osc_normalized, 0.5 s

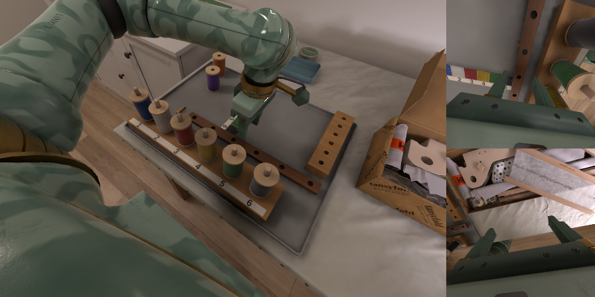R 537 -430 323, 0 0 -100, 0 -100 0, 110. L 470 162 108, -1 1 -100, -100 2 1, 50. Base. Head 36 57. Camera 195 42 462, 44 32 -84, 59 -80 0

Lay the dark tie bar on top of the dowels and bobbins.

[0.000, 0.000, 0.000, 0.000, 0.000, 0.000, -1.00, -0.010, 0.006, -0.088, 0.000, 0.000, 0.000, 0.09, 0.000, 0.000, 0.000, 0.000, 0.000]
